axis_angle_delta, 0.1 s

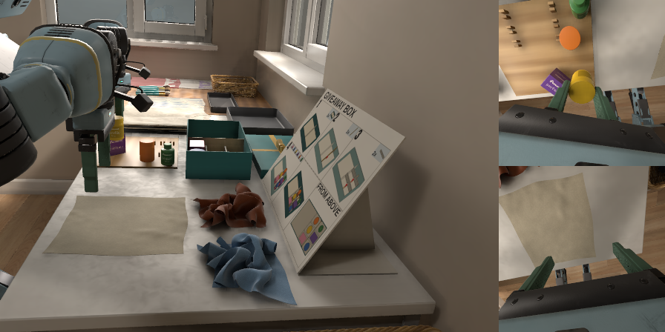R 402 -158 150, 0 0 -100, 0 -100 0, 110. L 363 277 129, 0 0 -100, -33 -94 0, 44. Base. Camera 552 -887 444, 15 92 -35, 99 -14 7

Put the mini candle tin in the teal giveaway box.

right position: 0.0 0.0 0.0
left position: 2.4 0.0 2.5; rotation: 0.00 0.06 1.00 0.8; gripper: 4.1
base: 0.0 0.0 0.0
